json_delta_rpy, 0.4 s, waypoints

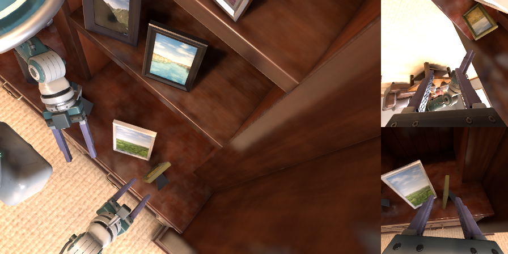R 362 -9 183, 53 57 -63, 60 -78 -19, 50. L 221 82 275, 19 -70 -69, 98 9 18, 50. Camera 352 -85 1048, 19 28 -94, 98 -9 17

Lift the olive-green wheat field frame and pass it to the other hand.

{"right": {"position": {"x": 40.1, "y": 41.0, "z": -64.6}, "rotation": {"roll": -0.4, "pitch": 0.3, "yaw": -0.9}}, "left": {"position": {"x": -0.2, "y": -0.2, "z": -0.2}}}
